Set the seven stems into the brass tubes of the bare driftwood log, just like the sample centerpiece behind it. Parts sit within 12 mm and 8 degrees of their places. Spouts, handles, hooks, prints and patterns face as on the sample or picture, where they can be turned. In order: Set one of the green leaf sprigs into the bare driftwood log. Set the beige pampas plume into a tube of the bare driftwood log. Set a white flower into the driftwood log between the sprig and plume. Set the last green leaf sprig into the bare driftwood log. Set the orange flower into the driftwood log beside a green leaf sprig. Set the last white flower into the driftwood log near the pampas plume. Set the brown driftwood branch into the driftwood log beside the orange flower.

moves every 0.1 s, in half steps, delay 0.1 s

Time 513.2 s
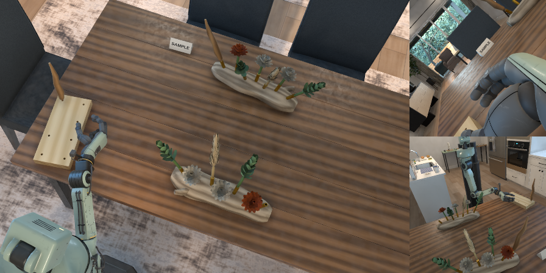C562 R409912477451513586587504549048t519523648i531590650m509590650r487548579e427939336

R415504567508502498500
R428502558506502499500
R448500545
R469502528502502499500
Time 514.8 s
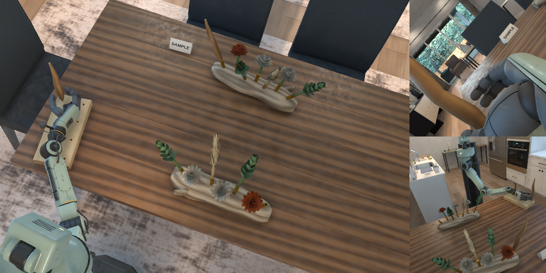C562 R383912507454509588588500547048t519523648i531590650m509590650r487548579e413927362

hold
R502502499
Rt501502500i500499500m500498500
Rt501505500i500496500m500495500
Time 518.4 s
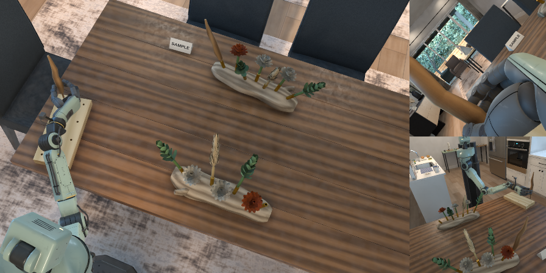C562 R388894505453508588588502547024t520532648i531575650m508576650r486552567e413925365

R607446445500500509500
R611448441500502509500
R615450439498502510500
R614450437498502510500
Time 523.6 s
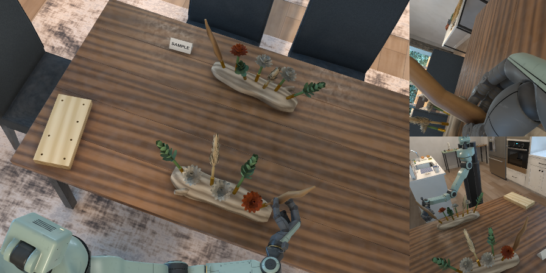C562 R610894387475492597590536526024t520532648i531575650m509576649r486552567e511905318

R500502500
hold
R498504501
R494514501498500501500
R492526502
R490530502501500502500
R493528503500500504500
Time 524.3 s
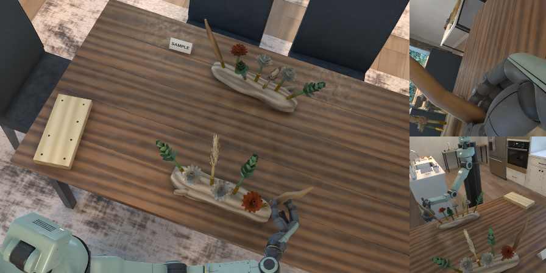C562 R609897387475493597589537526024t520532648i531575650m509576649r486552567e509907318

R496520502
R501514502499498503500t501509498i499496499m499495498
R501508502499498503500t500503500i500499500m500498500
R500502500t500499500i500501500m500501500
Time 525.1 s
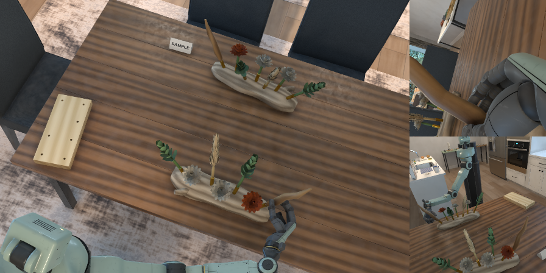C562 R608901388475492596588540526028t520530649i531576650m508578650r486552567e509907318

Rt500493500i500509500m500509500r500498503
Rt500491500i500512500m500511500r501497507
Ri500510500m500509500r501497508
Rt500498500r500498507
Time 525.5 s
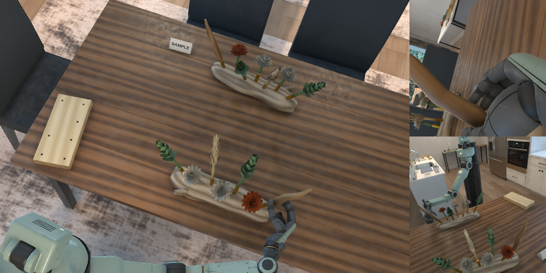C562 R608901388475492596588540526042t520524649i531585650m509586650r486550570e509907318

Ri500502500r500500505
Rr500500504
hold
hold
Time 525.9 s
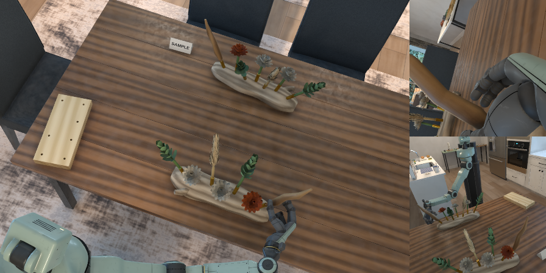C562 R608901388475492596588540526049t519522649i531590650m509590650r487548578e509907318

R504506480
R510510460
R515512442
R515510433
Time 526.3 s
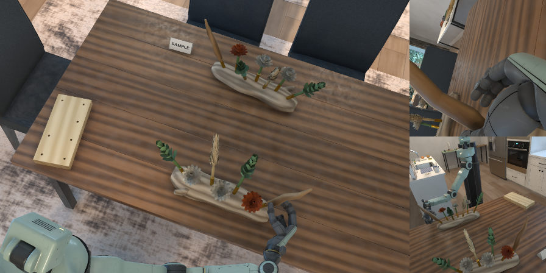C562 R609902384475492596588540526049t519522649i531590650m509590650r487548580e509907316

R511508435
R506504437
R494494436
R488486437
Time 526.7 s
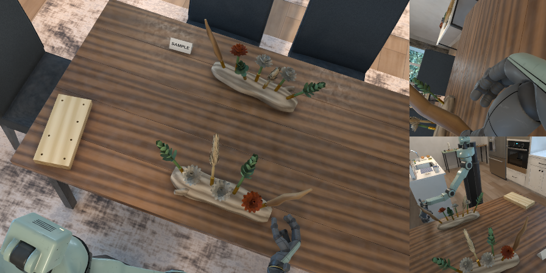C562 R611903369475492596588540526049t519522649i531590650m509590650r487548580e511904309

R488484446
R487486459
R492494479
hold
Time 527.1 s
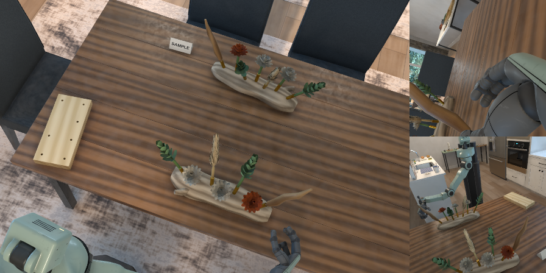C562 R608900357475492596588540526049t519522649i531590650m509590650r487548580e509906303

hold
hold
hold
hold
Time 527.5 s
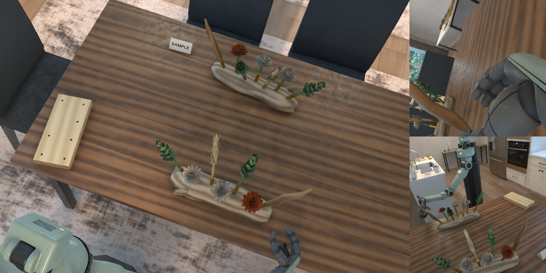C562 R608900356475492596588540526049t519522649i531590650m509590650r487548580e509906303

hold
hold
hold
hold
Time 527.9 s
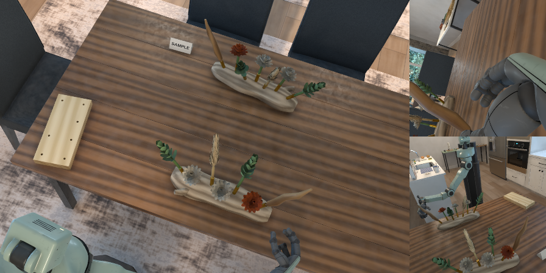C562 R608900356475492596588540526049t519522649i531590650m509590650r487548580e509906303

hold
hold
hold
hold
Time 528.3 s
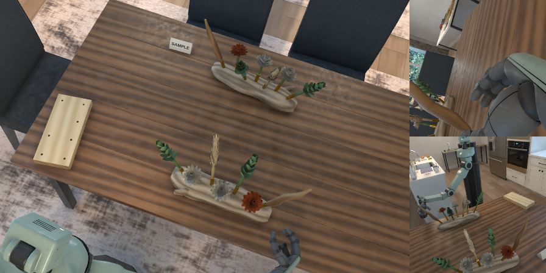C562 R608900356475492596588540526049t519522649i531590650m509590650r487548580e509906303

done
